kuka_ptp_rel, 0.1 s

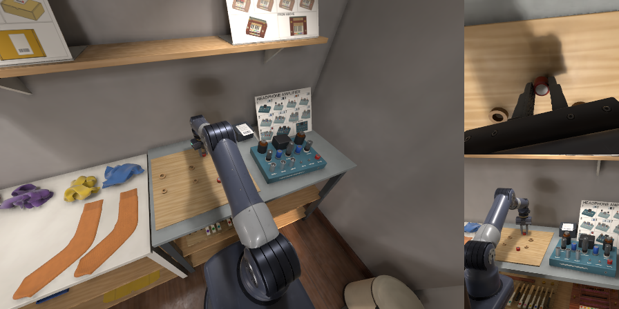R joints -3 71 37 0 72 -10, 706 31 881, 0 0 -100, 21 -98 0, 25. Torso joints 540. Base. Camera 18 124 1567, 65 -26 -72, -37 -93 0

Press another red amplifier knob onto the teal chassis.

PTP_REL {A1 1.04, A2 -2.21, A3 2.28, A4 0.01, A5 -0.07, A6 -1.04}
GRIP(13.9)
